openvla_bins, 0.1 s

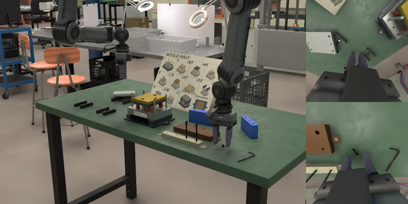R 267 154 1545, 2 96 29, 85 14 -51, 40. L -151 -132 2025, 2 96 29, -15 29 -95, 14. Base. Camera 622, -2 -96 -29

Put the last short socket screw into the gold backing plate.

128 125 129 128 116 125 109 128 128 128 128 128 128 37 128 128 128
